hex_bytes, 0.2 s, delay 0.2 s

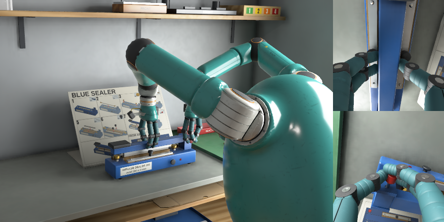R 115 473 1456, 0 100 1, -60 0 -80, 1, tips 0 -9 144, 12 0 143, -12 18 147. L -59 474 1401, 1 100 0, -54 0 84, 25, tips 0 21 145, 12 -20 147, -12 -20 147. Base. Camera 578, 1 24 97, 100 -2 0

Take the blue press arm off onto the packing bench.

8AC843805800800800FFF800800800800800800800800800800800800800800800EB4800800800800800800800800800800800800
